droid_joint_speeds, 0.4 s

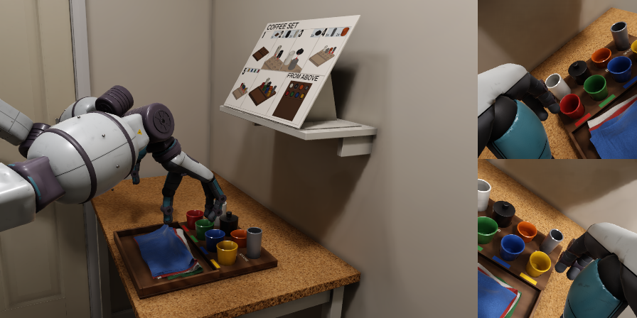R joints 22 64 -8 116 49 -73 33, 602 -457 190, -6 1 -100, 99 -9 -6, 85, tips 22 5 153, 30 110 155, 6 110 154. L joints 60 11 -57 105 22 -95 48, 635 -155 190, -5 0 -100, -96 27 5, 84, tips 21 -6 153, 30 -110 155, 5 -111 154. Torso joints 537. Base. Camera 190 -1264 570, 55 80 -26, 83 -56 4

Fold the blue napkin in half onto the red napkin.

[-0.31, 0.18, 0.32, -0.05, 0.15, 0.19, -0.09, 0.28, 0.000, 0.000, 0.000, 0.000, 0.000, 0.000, 0.000, 0.000, 0.000, -0.03, 0.21, 0.07, 0.23, 0.06, 0.02, -0.08, 0.29, 0.000, 0.000, 0.000, 0.000, 0.000, 0.000, 0.000, 0.000, 0.000, 0.001, 0.000, 0.000, 0.000]
